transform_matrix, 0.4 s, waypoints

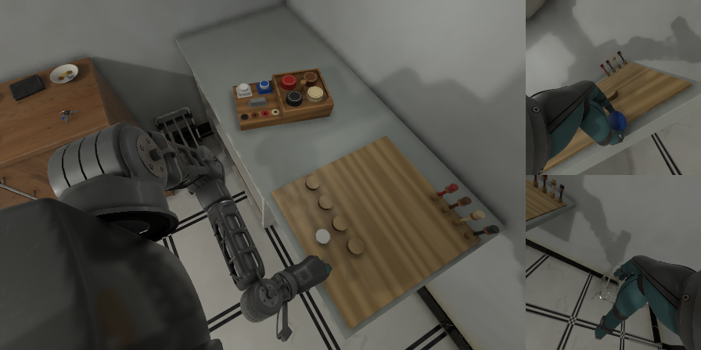R 367 -465 928, 0 0 -100, 100 0 0, 96, tips 15 -12 123, 21 106 124, 4 106 125, -13 107 122. L 335 51 791, 35 5 -94, -92 -17 -35, 23, tips 15 -20 124, 15 -72 125, 7 -43 71, -10 -40 63. Base. Head 72 64. Camera 179 59 1501, 14 42 -90, 95 -31 0
right matrix: -0.001 1.000 0.000 0.367 1.000 0.001 0.000 -0.465 0.000 0.000 -1.000 0.928; gripper: 0.096; thumb: 0.015 -0.012 0.123; index: 0.021 0.106 0.124; middle: 0.004 0.106 0.125; ring: -0.013 0.107 0.122
left matrix: 0.173 -0.922 0.345 0.335 -0.985 -0.166 0.050 0.051 0.011 -0.349 -0.937 0.791; gripper: 0.023; thumb: 0.015 -0.020 0.124; index: 0.015 -0.072 0.125; middle: 0.007 -0.043 0.071; ring: -0.010 -0.040 0.063
base: 0.000 0.000 0.000
head: 1.255 1.117

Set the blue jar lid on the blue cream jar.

left matrix: 0.290 -0.899 0.328 0.362 -0.956 -0.289 0.053 0.083 0.047 -0.329 -0.943 0.865; gripper: 0.008; thumb: 0.016 -0.040 0.119; index: 0.017 -0.052 0.120; middle: 0.006 -0.043 0.067; ring: -0.010 -0.040 0.059
head: 1.253 1.117
